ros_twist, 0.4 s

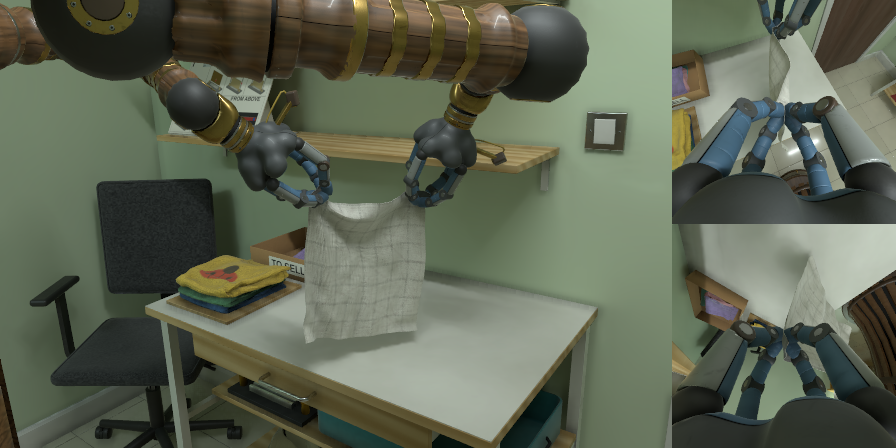R 808 -143 328, 0 46 -89, -97 21 11, 3, tips 0 -13 176, 9 0 175, 1 10 175, -11 -3 175. L 581 -62 379, 71 -32 -63, 13 -82 56, 3, tips 0 13 176, 11 1 175, 2 -9 175, -10 3 174. Base. Camera -221 -721 617, 76 59 -28, 61 -79 -4

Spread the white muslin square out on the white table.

right_twist: {linear: {x: 0.014, y: 0.032, z: 0.024}, angular: {x: -0.45, y: -0.09, z: 0.27}}
right_gripper: {position: 0.000}
right_thumb: {thumb_x: 0.000, thumb_y: 0.000, thumb_z: 0.000}
right_index: {index_x: 0.000, index_y: 0.000, index_z: 0.000}
right_middle: {middle_x: 0.000, middle_y: 0.000, middle_z: 0.000}
right_ring: {ring_x: 0.000, ring_y: 0.000, ring_z: 0.000}
left_twist: {linear: {x: -0.049, y: -0.080, z: -0.045}, angular: {x: 0.00, y: -0.04, z: 0.04}}
left_gripper: {position: 0.000}
left_thumb: {thumb_x: 0.000, thumb_y: 0.000, thumb_z: 0.000}
left_index: {index_x: 0.000, index_y: 0.000, index_z: 0.000}
left_middle: {middle_x: 0.000, middle_y: 0.000, middle_z: 0.000}
left_ring: {ring_x: 0.000, ring_y: 0.000, ring_z: 0.000}
cmd_vel: {linear: {x: 0.000, y: 0.000}, angular: {z: 0.000}}
